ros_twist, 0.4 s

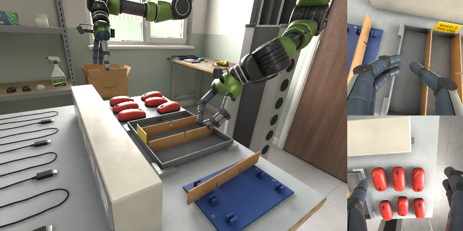R 638 -206 203, 10 0 -99, 3 -100 0, 126, tips 0 -75 146, 12 74 147, -12 74 147. L 462 233 107, 63 6 -78, 9 -100 0, 14, tips 0 16 146, 12 -15 146, -12 -15 147. Camera 791 585 333, -49 -77 -41, -85 52 4

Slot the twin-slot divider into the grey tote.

right_twist: {linear: {x: 0.000, y: 0.000, z: 0.000}, angular: {x: 0.00, y: 0.00, z: 0.00}}
right_gripper: {position: 0.126}
right_thumb: {thumb_x: 0.000, thumb_y: 0.000, thumb_z: 0.000}
right_index: {index_x: 0.000, index_y: 0.000, index_z: 0.000}
right_middle: {middle_x: 0.000, middle_y: 0.000, middle_z: 0.000}
left_twist: {linear: {x: 0.005, y: 0.209, z: 0.021}, angular: {x: 0.20, y: -0.02, z: 0.13}}
left_gripper: {position: 0.014}
left_thumb: {thumb_x: 0.000, thumb_y: 0.000, thumb_z: 0.000}
left_index: {index_x: 0.000, index_y: 0.000, index_z: 0.000}
left_middle: {middle_x: 0.000, middle_y: 0.000, middle_z: 0.000}
